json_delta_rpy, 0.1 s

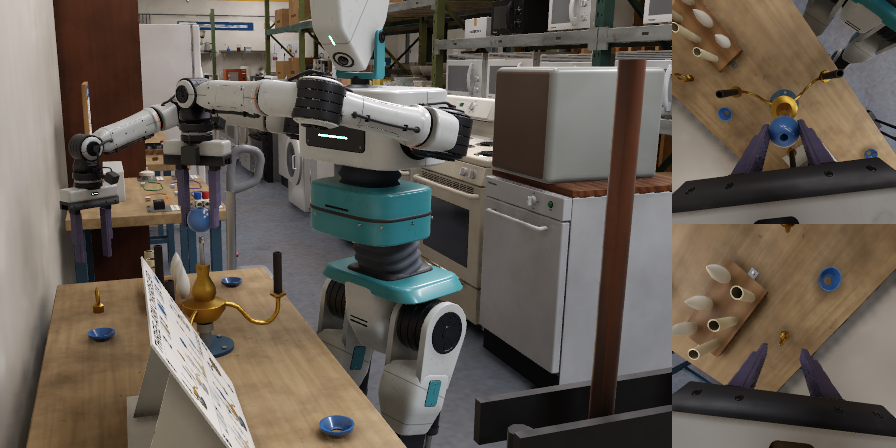R 525 -451 146, 0 0 -100, 98 18 0, 60. L 436 -79 280, 0 0 -100, -61 79 0, 51. Base. Camera 1129 1210 597, -62 -76 -22, -77 63 0

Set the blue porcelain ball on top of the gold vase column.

{"left": {"position": {"x": 0.0, "y": 0.0, "z": -2.2}, "grip": 0.36}}
